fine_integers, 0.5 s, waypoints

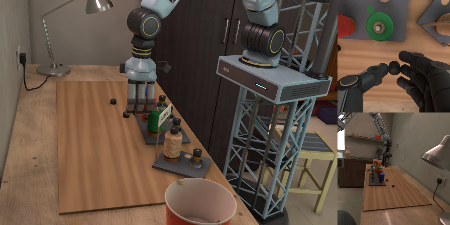R 645 51 140, 1 0 -100, 29 96 0, 22, tips 0 -22 175, 30 18 177, 0 23 178, -30 18 177. Camera 1171 1009 623, -52 -75 -41, -85 52 11
64470,5072,14005,4550,30966,4,2162,0,-2174,17531,3035,1795,17734,0,2318,17836,-3034,1810,17708

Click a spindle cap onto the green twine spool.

56511,4133,16199,4310,31090,-26,766,0,-1862,17428,3034,1780,17738,0,1646,17632,-3034,1795,17713
